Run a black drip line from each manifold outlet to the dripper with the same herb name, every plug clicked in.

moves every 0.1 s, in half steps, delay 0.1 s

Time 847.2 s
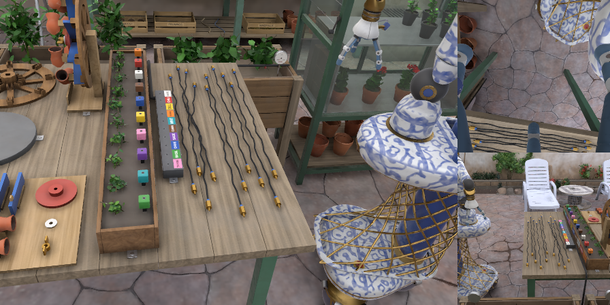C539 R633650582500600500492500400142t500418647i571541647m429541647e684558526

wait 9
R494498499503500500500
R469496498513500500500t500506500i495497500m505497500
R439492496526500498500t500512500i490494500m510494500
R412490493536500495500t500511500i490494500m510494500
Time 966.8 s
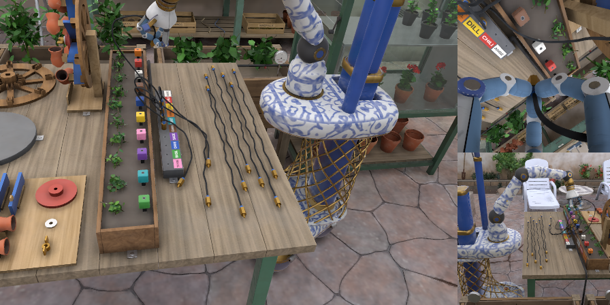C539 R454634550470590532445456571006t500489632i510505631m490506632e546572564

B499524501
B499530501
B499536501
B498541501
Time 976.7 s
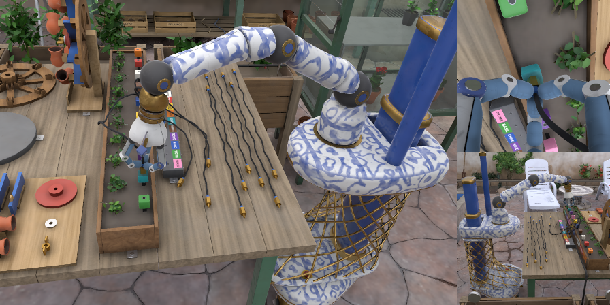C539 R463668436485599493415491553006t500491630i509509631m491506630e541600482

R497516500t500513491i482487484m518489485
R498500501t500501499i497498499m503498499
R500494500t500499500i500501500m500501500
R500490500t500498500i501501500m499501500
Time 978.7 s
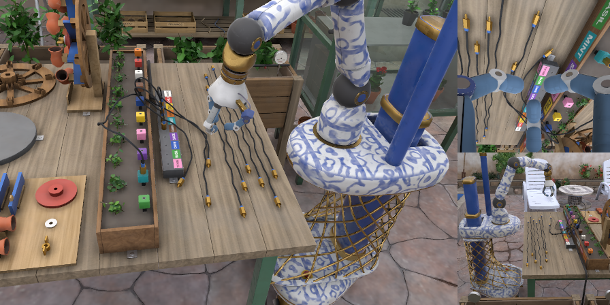C539 R510642452485598509401486497026t500479632i518511632m482511632e578565496

R500508627520458487500
R487512630519460486500
R482514629518460487500
R482512629518460487500
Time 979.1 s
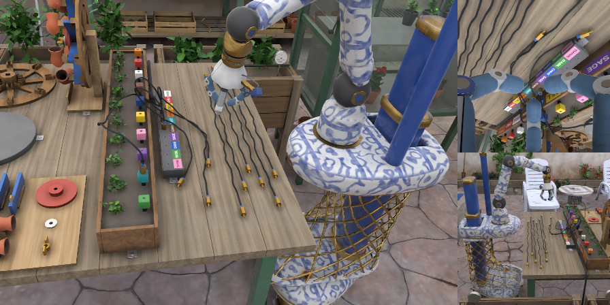C539 R510643479489598519406497465026t500479632i518511632m482511632e585561504

R482512629519462488500
R480514627519462488500
R482514629519460488500
R482512629517460490500
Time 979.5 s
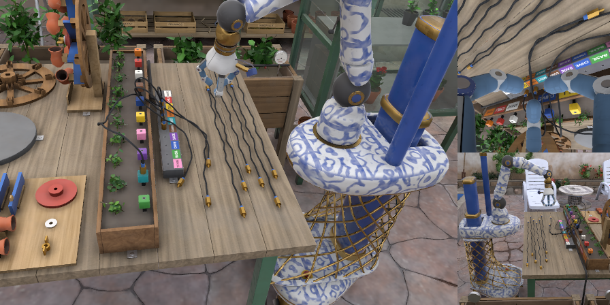C539 R505646507491595529421511439026t500479632i518511632m482511632e586561508

R482512629517462490500
R483514628519462488500
R483518628519460488500
R484522629519460488500
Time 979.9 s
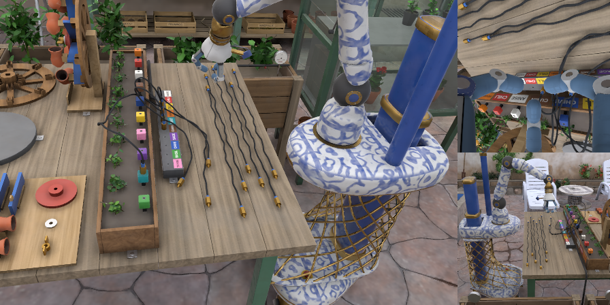C539 R501649535489592537444525421026t500479632i518511632m482511632e584561512

R489532626519460488500
R492546619519460486500e472512536
R497562612521460484500
R501578604520460483500
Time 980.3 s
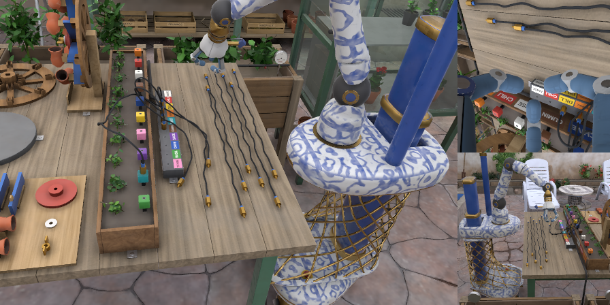C539 R498657562486588545473541413026t500479632i518511632m482511632e579564519

R506590591518462481500
R508596584518464481500
R507596572517468482500
R506594558515474484500
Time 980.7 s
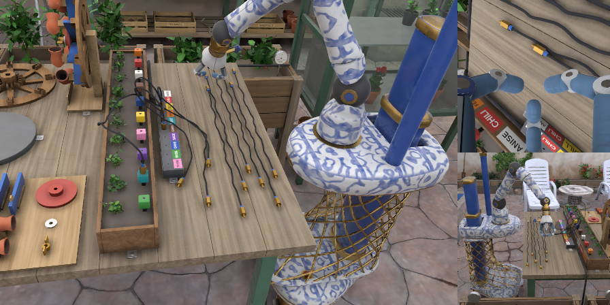C539 R499677581485584553504554416026t500479632i518511632m482511632e568570527

R502582539513480488500
R500564523508486491500
R500536510
hold
